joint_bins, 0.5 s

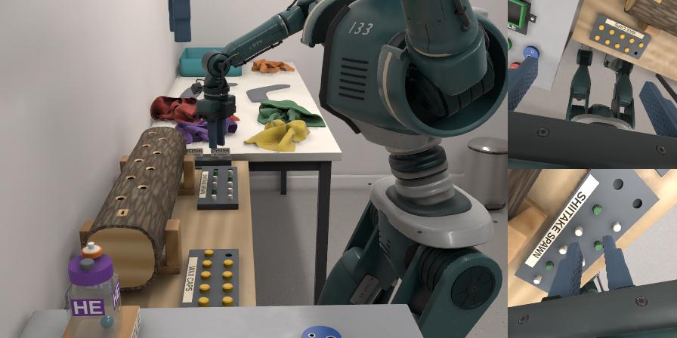R joints 49 102 -74 112 -92 64 -123, 292 -501 115, 1 0 -100, -71 -71 0, 23. L joints 148 29 -121 89 -42 95 -132, 416 152 484, 0 0 -100, 0 -100 0, 110. Torso joints 423. Base. Camera 465 975 571, -17 -93 -34, -98 18 0

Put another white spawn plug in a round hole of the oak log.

128 127 86 121 114 89 125 54 128 128 128 129 128 127 128 255 129 128 128 128
